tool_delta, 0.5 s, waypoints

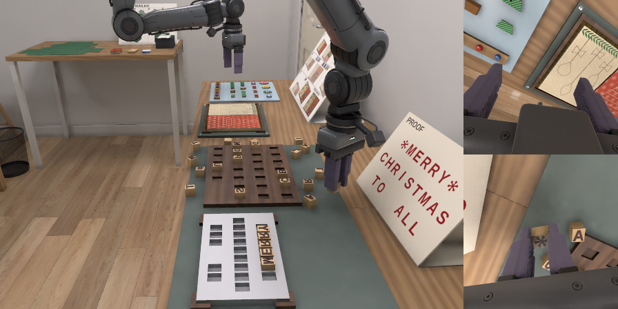R 217 402 705, 0 100 0, -80 0 -60, 21. L 1 318 1421, 0 100 0, 36 0 -93, 94. Base. Camera 465, 0 43 90, 100 1 0

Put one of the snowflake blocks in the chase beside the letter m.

R533593471499500525491 L500500500 B500500500
